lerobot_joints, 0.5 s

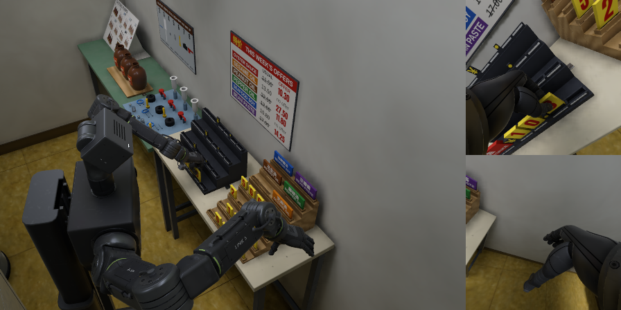R joints -29 134 41 109 97 -56 53, 528 -226 406, 0 0 -100, 100 0 0, 81, tips 13 -10 103, 18 89 104, 3 90 105, -11 90 102, -24 88 86. L joints 89 105 -128 124 18 -38 79, 349 457 72, 6 2 -100, -94 -34 -6, 0, tips 13 -29 105, 13 -47 106, 6 -37 58, -8 -34 52, -18 -34 47. Torso joints 742. Base. Camera 251 -849 1344, 14 73 -67, 98 -19 0
{"right_j1.pos": -28.9, "right_j2.pos": 133.9, "right_j3.pos": 41.1, "right_j4.pos": 109.1, "right_j5.pos": 97.3, "right_j6.pos": -55.9, "right_j7.pos": 53.5, "right_grip.pos": 100, "right_thumb_x.pos": 12.5, "right_thumb_y.pos": -10.3, "right_thumb_z.pos": 103.3, "right_index_x.pos": 17.7, "right_index_y.pos": 89.0, "right_index_z.pos": 104.3, "right_middle_x.pos": 3.3, "right_middle_y.pos": 89.6, "right_middle_z.pos": 105.3, "right_ring_x.pos": -10.5, "right_ring_y.pos": 89.9, "right_ring_z.pos": 102.2, "right_little_x.pos": -23.7, "right_little_y.pos": 87.8, "right_little_z.pos": 85.8, "left_j1.pos": 89.2, "left_j2.pos": 105.2, "left_j3.pos": -127.8, "left_j4.pos": 123.8, "left_j5.pos": 18.2, "left_j6.pos": -38.0, "left_j7.pos": 78.6, "left_grip.pos": 0, "left_thumb_x.pos": 13.0, "left_thumb_y.pos": -29.5, "left_thumb_z.pos": 104.6, "left_index_x.pos": 13.4, "left_index_y.pos": -46.6, "left_index_z.pos": 106.1, "left_middle_x.pos": 5.7, "left_middle_y.pos": -36.6, "left_middle_z.pos": 58.0, "left_ring_x.pos": -8.0, "left_ring_y.pos": -33.9, "left_ring_z.pos": 52.2, "left_little_x.pos": -17.5, "left_little_y.pos": -33.9, "left_little_z.pos": 46.8, "t1.pos": 741.9, "forward.pos": 0.0, "left.pos": 0.0, "turn_left.pos": 0.0}

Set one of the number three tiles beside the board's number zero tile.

{"right_j1.pos": -28.9, "right_j2.pos": 133.8, "right_j3.pos": 41.1, "right_j4.pos": 109.0, "right_j5.pos": 97.4, "right_j6.pos": -56.0, "right_j7.pos": 53.4, "right_grip.pos": 100, "right_thumb_x.pos": 12.5, "right_thumb_y.pos": -10.3, "right_thumb_z.pos": 103.3, "right_index_x.pos": 17.8, "right_index_y.pos": 89.0, "right_index_z.pos": 104.3, "right_middle_x.pos": 3.3, "right_middle_y.pos": 89.6, "right_middle_z.pos": 105.3, "right_ring_x.pos": -10.6, "right_ring_y.pos": 89.9, "right_ring_z.pos": 102.2, "right_little_x.pos": -23.7, "right_little_y.pos": 87.8, "right_little_z.pos": 85.8, "left_j1.pos": 84.0, "left_j2.pos": 102.8, "left_j3.pos": -125.9, "left_j4.pos": 122.5, "left_j5.pos": 13.6, "left_j6.pos": -36.7, "left_j7.pos": 84.8, "left_grip.pos": 0, "left_thumb_x.pos": 13.6, "left_thumb_y.pos": -34.0, "left_thumb_z.pos": 103.3, "left_index_x.pos": 14.4, "left_index_y.pos": -41.2, "left_index_z.pos": 105.0, "left_middle_x.pos": 5.7, "left_middle_y.pos": -36.6, "left_middle_z.pos": 57.9, "left_ring_x.pos": -8.1, "left_ring_y.pos": -33.9, "left_ring_z.pos": 52.1, "left_little_x.pos": -17.2, "left_little_y.pos": -34.0, "left_little_z.pos": 46.7, "t1.pos": 741.4, "forward.pos": -0.1, "left.pos": 0.1, "turn_left.pos": 0.0}
